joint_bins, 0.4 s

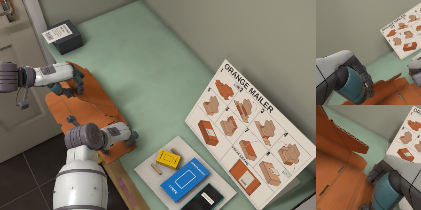R joints 29 39 -44 111 13 -73 65, 605 -167 825, 1 12 -99, 97 -23 -2, 62, tips 22 16 153, 30 99 155, 6 98 154. L joints 40 32 -54 125 3 -75 52, 599 -1 1004, 34 -9 -94, -91 22 -35, 0, tips 22 -45 153, 29 -64 153, 6 -64 153. Torso joints 563. Base. Camera 259 -704 1932, 42 40 -81, 69 -73 0

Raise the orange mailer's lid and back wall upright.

128 128 128 127 128 128 128 145 128 128 128 128 128 128 128 130 128 68 145 120 134 16 185 176 0 128 128 128 128 128 128 128 128 128 128 128 128 128
